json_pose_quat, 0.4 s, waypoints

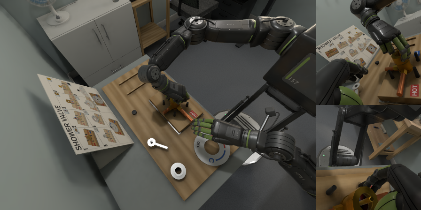R 467 -312 110, 1 0 -100, -77 64 -1, 48, tips 16 13 124, 24 77 125, 6 76 126, -10 42 56, -22 42 51. L 463 -114 149, 8 -44 -89, -56 72 -41, 96, tips 15 12 123, 21 -106 124, 4 -106 125, -13 -107 122, -28 -104 102. Camera 707 -55 720, -22 -41 -88, -81 58 -7
{"right": {"position": [0.467, -0.312, 0.110], "rotation": [0.005, -0.423, 0.906, -0.003], "gripper": 0.048, "thumb": [0.016, 0.013, 0.124], "index": [0.024, 0.077, 0.125], "middle": [0.006, 0.076, 0.126], "ring": [-0.010, 0.042, 0.056], "little": [-0.022, 0.042, 0.051]}, "left": {"position": [0.463, -0.114, 0.149], "rotation": [0.029, 0.294, -0.928, 0.228], "gripper": 0.096, "thumb": [0.015, 0.012, 0.123], "index": [0.021, -0.106, 0.124], "middle": [0.004, -0.106, 0.125], "ring": [-0.013, -0.107, 0.122], "little": [-0.028, -0.104, 0.102]}}

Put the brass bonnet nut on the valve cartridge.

{"right": {"position": [0.466, -0.312, 0.105], "gripper": 0.034, "thumb": [0.016, 0.037, 0.120], "index": [0.023, 0.066, 0.124], "middle": [0.006, 0.064, 0.123], "ring": [-0.010, 0.043, 0.056], "little": [-0.021, 0.042, 0.051]}}
